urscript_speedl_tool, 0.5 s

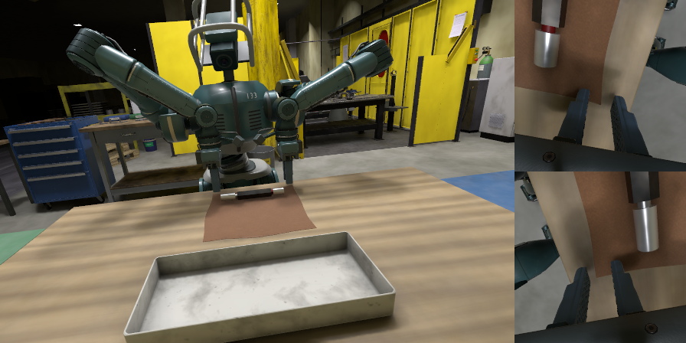R -147 282 708, 0 100 -1, 9 -1 -100, 25. L 71 284 732, 0 100 0, -8 0 100, 25. Base. Camera 1172, -3 33 94, 100 9 0

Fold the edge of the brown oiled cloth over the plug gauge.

speedl(in_tool([-0.005, -0.002, 0.040, 0.00, 0.00, 0.00]), a=5) # right
rq_move(198) # right
speedl(in_tool([-0.001, -0.006, 0.038, 0.00, 0.00, 0.00]), a=5) # left
rq_move(196) # left
set_base([0.000, 0.000, 0.000])
